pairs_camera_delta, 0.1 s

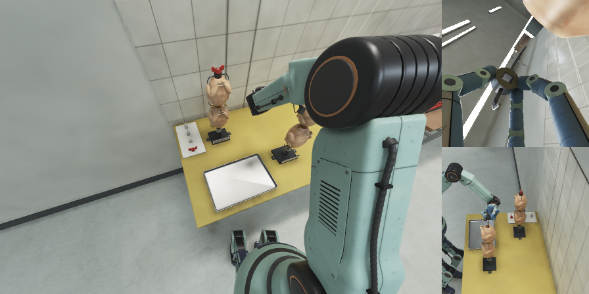R 364 -249 485, 92 -37 -14, -23 -79 57, 19, tips 0 -35 147, 6 6 145, -6 6 144. Base. Head 0 56. Camera 755, 0 -56 -83

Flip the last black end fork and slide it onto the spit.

position x=+3 y=+0 z=-3 rotation rx=+1.7 ry=-0.3 rz=+0.5 grip=-15 thumb thumb_x=+0 thumb_y=+29 thumb_z=-12 index index_x=-10 index_y=-19 index_z=-11 middle middle_x=+10 middle_y=-18 middle_z=-11 | base forward=+0 left=+0 turn_left=+0.0
